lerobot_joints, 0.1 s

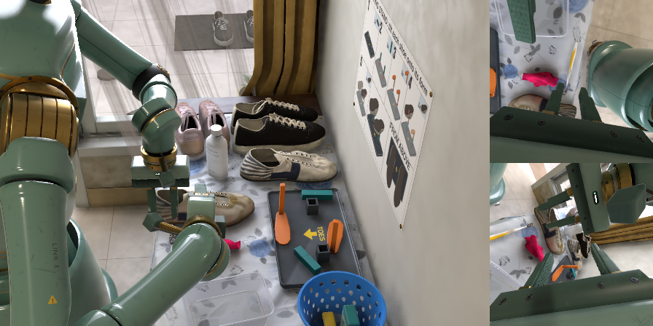R joints 1 59 -12 130 119 -51 -140, 390 -156 225, 17 90 -40, 18 37 91, 70. L joints 64 1 -82 112 96 -132 45, 329 -82 166, -4 -11 -99, -97 23 1, 30. Torso joints 121. Base. Camera 241 -994 1028, 21 74 -63, 96 -28 0
{"right_j1.pos": 1.3, "right_j2.pos": 59.0, "right_j3.pos": -11.7, "right_j4.pos": 129.6, "right_j5.pos": 119.5, "right_j6.pos": -50.9, "right_j7.pos": -139.9, "right_grip.pos": 64, "left_j1.pos": 63.5, "left_j2.pos": 0.7, "left_j3.pos": -81.7, "left_j4.pos": 112.5, "left_j5.pos": 95.7, "left_j6.pos": -132.2, "left_j7.pos": 45.1, "left_grip.pos": 27, "t1.pos": 120.6, "forward.pos": 0.0, "left.pos": 0.0, "turn_left.pos": 0.0}

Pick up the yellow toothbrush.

{"right_j1.pos": 11.1, "right_j2.pos": 54.5, "right_j3.pos": -16.3, "right_j4.pos": 117.5, "right_j5.pos": 134.8, "right_j6.pos": -67.9, "right_j7.pos": -151.9, "right_grip.pos": 36, "left_j1.pos": 52.7, "left_j2.pos": 5.9, "left_j3.pos": -77.0, "left_j4.pos": 112.7, "left_j5.pos": 79.7, "left_j6.pos": -120.7, "left_j7.pos": 27.5, "left_grip.pos": 27, "t1.pos": 120.6, "forward.pos": 0.0, "left.pos": -0.1, "turn_left.pos": 0.0}
